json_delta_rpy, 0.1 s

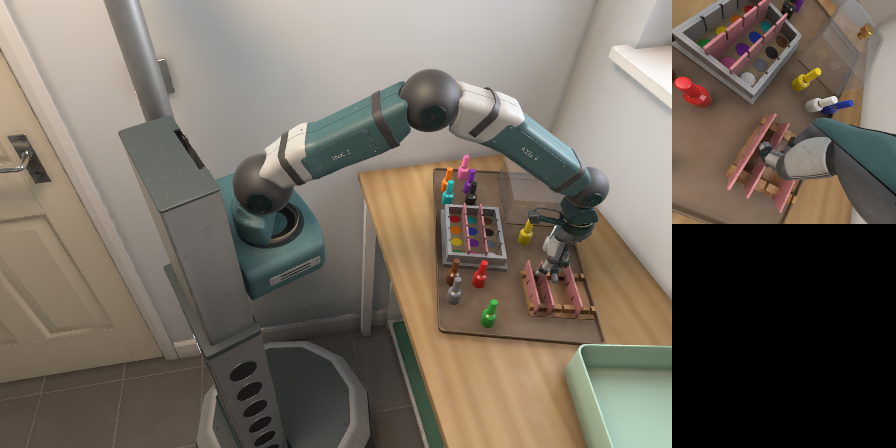R 552 -360 72, -35 -47 -81, 65 50 -57, 0, tips 52 53 112, 20 48 121, 5 41 64. Base. Camera -179 -677 908, 36 61 -71, 85 -52 -2

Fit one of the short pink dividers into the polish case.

{"arm": {"position": {"x": 0.4, "y": -0.7, "z": 0.1}, "rotation": {"roll": -0.2, "pitch": 0.1, "yaw": 0.2}}}
